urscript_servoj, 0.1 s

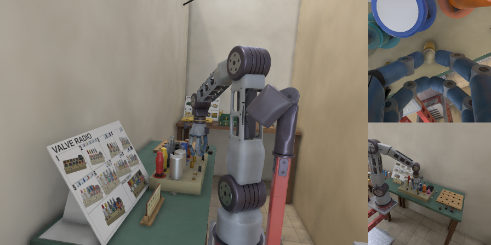R joints 60 -2 122 0 60 56, 504 -321 82, 0 0 -100, -44 -90 0, 11, tips 17 -13 146, 18 13 146, -18 6 143, -18 -6 143. Torso joints 217. Base. Camera 406 777 426, 15 -97 -18, -99 -16 4
servoj([1.0524, -0.0382, 2.1299, 0.0023, 1.0508, 0.9701])
rq_move(234)
set_thumb([0.017, -0.013, 0.146])
set_index([0.018, 0.013, 0.146])
set_middle([-0.018, 0.006, 0.143])
set_ring([-0.018, -0.006, 0.143])
set_torso([0.217])
set_base([0.000, 0.000, 0.0000])

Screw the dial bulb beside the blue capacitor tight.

servoj([1.0338, -0.0430, 2.1352, 0.0022, 1.0502, 1.4103])
rq_move(255)
set_thumb([0.018, -0.004, 0.141])
set_index([0.018, -0.002, 0.140])
set_middle([-0.018, -0.003, 0.139])
set_ring([-0.018, 0.003, 0.139])
set_base([0.000, 0.000, 0.0001])
